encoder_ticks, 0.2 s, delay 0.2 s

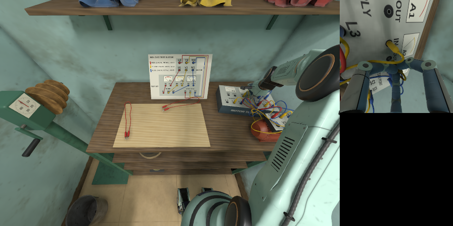R joints 29 31 89 6 20 5, 587 -331 1013, 47 -28 -84, 65 -54 54, 5, tips 0 -6 128, 12 3 134, -12 6 134. Torso joints 279. Base. Camera 47 209 1521, 60 -1 -80, -1 -100 0
2376,2397,3063,2120,2277,2109,5,0,-6,128,12,3,134,-12,6,134,279,0,0,2048

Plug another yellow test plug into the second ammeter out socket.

2375,2401,3073,2123,2266,2107,0,0,-3,126,-4,-2,122,3,-1,122,279,0,0,2048
